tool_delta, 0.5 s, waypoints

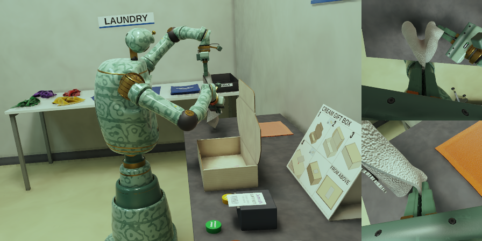R 167 494 1874, 28 68 68, 93 0 -38, 3. L 116 297 1944, 0 100 -6, -9 -6 -99, 3. Base. Camera 638, -2 27 96, 100 8 0

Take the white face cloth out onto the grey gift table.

R499507478504493495497 L505495504502502522497 B500500500
